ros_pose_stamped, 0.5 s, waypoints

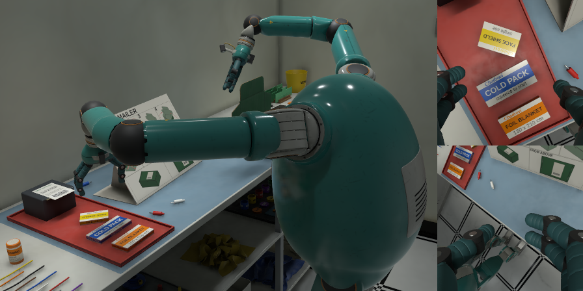R 480 -236 332, 13 54 -83, 55 -74 -39, 34, tips 0 -26 145, 12 25 146, -12 25 147. L 573 304 151, 24 -16 -96, -48 -88 3, 100, tips 0 59 146, 12 -58 146, -12 -58 146. Base. Camera -422 1132 709, 54 -77 -34, -83 -56 -4
right_pose: {position: {x: 0.4798, y: -0.2356, z: 0.3318}, orientation: {x: -0.921, y: -0.263, z: -0.141, w: 0.251}}
right_gripper: {position: 0.0342}
right_thumb: {thumb_x: 0.0000, thumb_y: -0.0264, thumb_z: 0.1451}
right_index: {index_x: 0.0115, index_y: 0.0250, index_z: 0.1464}
right_middle: {middle_x: -0.0115, middle_y: 0.0247, middle_z: 0.1466}
left_pose: {position: {x: 0.5726, y: 0.3039, z: 0.1511}, orientation: {x: 0.960, y: -0.241, z: 0.135, w: 0.050}}
left_gripper: {position: 0.1003}
left_thumb: {thumb_x: 0.0000, thumb_y: 0.0592, thumb_z: 0.1457}
left_index: {index_x: 0.0115, index_y: -0.0581, index_z: 0.1464}
left_middle: {middle_x: -0.0115, middle_y: -0.0583, middle_z: 0.1465}
base: {forward: 0.0000, left: 0.0000, turn_left: 0.000}

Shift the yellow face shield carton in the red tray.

right_pose: {position: {x: 0.4790, y: -0.2361, z: 0.3322}, orientation: {x: -0.921, y: -0.262, z: -0.140, w: 0.251}}
right_gripper: {position: 0.0345}
right_thumb: {thumb_x: 0.0000, thumb_y: -0.0265, thumb_z: 0.1451}
right_index: {index_x: 0.0115, index_y: 0.0251, index_z: 0.1461}
right_middle: {middle_x: -0.0115, middle_y: 0.0251, middle_z: 0.1462}
left_pose: {position: {x: 0.6289, y: 0.3052, z: 0.1389}, orientation: {x: 0.917, y: -0.355, z: 0.167, w: 0.067}}
left_gripper: {position: 0.1005}
left_thumb: {thumb_x: 0.0000, thumb_y: 0.0598, thumb_z: 0.1450}
left_index: {index_x: 0.0115, index_y: -0.0587, index_z: 0.1470}
left_middle: {middle_x: -0.0115, middle_y: -0.0588, middle_z: 0.1469}
base: {forward: -0.0001, left: 0.0003, turn_left: 0.000}
